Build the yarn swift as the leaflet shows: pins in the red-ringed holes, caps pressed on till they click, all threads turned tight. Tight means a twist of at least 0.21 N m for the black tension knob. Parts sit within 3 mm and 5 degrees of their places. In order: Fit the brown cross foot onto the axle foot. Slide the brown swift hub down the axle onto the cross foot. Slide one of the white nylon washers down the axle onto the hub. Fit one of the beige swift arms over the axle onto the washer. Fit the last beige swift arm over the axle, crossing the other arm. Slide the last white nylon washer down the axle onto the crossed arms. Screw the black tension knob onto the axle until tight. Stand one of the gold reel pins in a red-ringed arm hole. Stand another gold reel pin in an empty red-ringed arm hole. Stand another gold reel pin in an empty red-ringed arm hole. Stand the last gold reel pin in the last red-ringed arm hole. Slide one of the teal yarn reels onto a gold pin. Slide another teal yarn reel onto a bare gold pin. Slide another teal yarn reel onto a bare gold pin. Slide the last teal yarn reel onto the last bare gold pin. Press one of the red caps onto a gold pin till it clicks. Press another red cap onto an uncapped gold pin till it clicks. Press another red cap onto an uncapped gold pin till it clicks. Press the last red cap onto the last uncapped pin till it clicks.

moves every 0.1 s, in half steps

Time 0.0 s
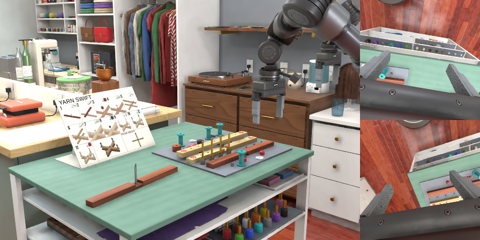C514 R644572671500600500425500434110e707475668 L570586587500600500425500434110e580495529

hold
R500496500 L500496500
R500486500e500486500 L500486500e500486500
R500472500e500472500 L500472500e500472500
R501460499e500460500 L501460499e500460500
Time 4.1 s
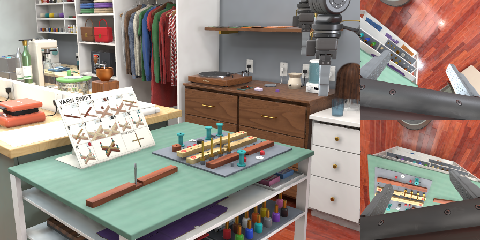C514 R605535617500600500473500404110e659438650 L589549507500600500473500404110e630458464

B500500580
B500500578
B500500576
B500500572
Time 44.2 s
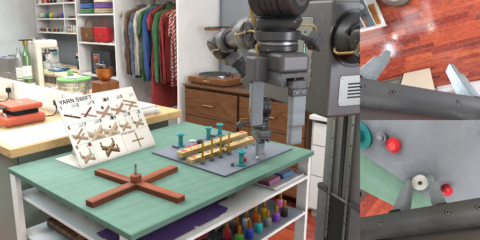C514 R581648676500600500488500599029e543532693 L537549418500600500530500404110e594458404

R499460499
R494442494
R480434489
R463442480499498501500
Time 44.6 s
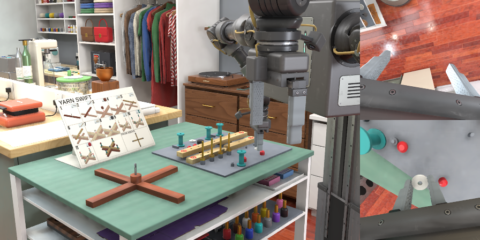C514 R579638675500600501488499599029e543521694 L537549418500600500530500404110e594458404

R442454468499494501500
R421462455500492500500
R408470448499492499500
R398478444499492499500
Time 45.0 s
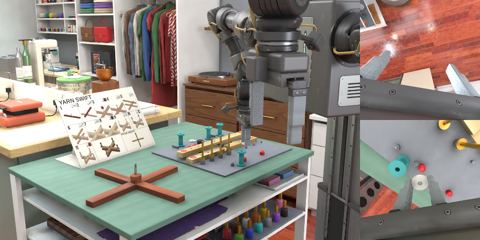C514 R565630666500600500484500599029e542507694 L537549418500600500530500404110e594458404

R394486442499492499500
R395490444500490500500
R395492444500490500500
R398492444500490500500
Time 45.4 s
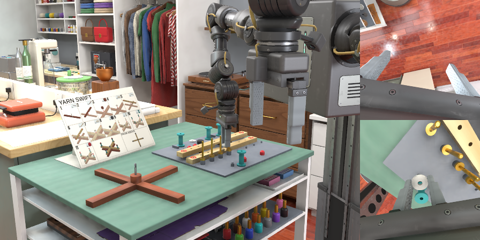C514 R543628655500600500477500597029e541505693 L537549418500600500530500404110e594458404

R395492444500492500500
R395492444501490499500
R395494444501490499500
R395494444503492500500
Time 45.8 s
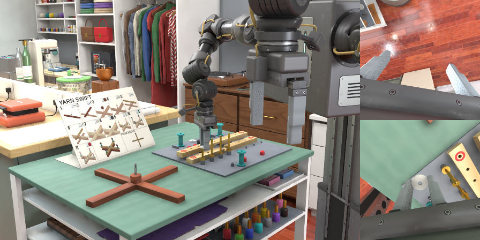C514 R519626642500600499470501596029e535518692 L537549418500600500530500404110e594458404

R397494445503492500500
R395494444501490499500
R397494442500490500500e431572451
R397496442500490500500e421552441
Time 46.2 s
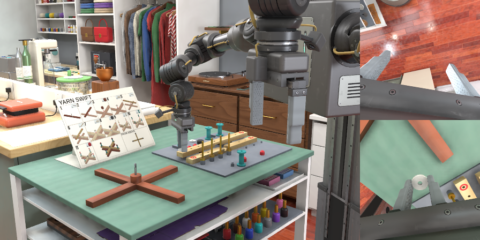C514 R498624631500600499465501594029e523536684 L537549418500600500530500404110e594458404

R395496441501490501500e415530438
R395498441501490501500e413514434
R399498445501492501500e419502434
R409500449500494500500e428494437
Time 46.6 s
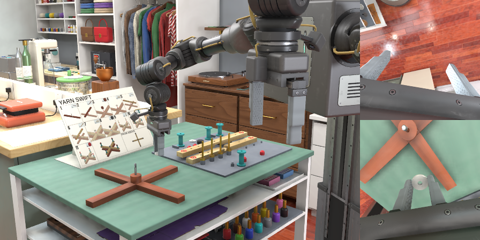C514 R477624619500600500459500591029e506540671 L537549418500600500530500404110e594458404

R425502459500494500500e442492445
R439504468e453490454
R456506476e466488466
R469508483e476494473
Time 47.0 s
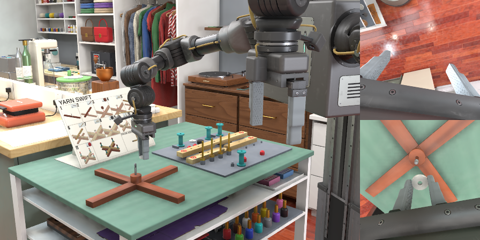C514 R466625613500600500457500590029e495537662 L537549418500600500530500404110e594458404

R482508490e486496483
R491506494e491494492
R497504500e496490499
Re499498499
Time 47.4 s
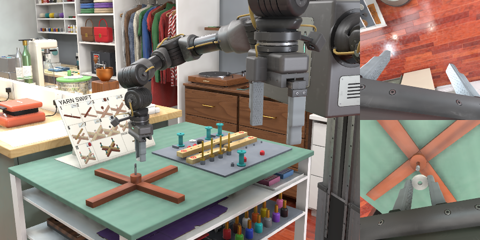C514 R464626612500600500457500590029e493536660 L537549418500600500530500404110e594458404

hold
hold
R500500500500498500500
hold
